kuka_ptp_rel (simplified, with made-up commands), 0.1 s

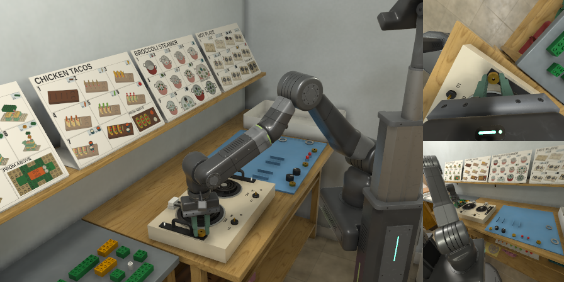R joints -115 55 59 0 66 -75, -154 600 85, 0 0 -100, -17 99 0, 25. Torso joints 454. Base. Camera -1191 588 830, 92 -3 -39, -4 -100 -3

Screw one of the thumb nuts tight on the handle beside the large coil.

PTP_REL {A1 0.10, A2 -0.09, A3 0.14, A4 0.30, A5 -0.23, A6 11.90}
GRIP(0.0)
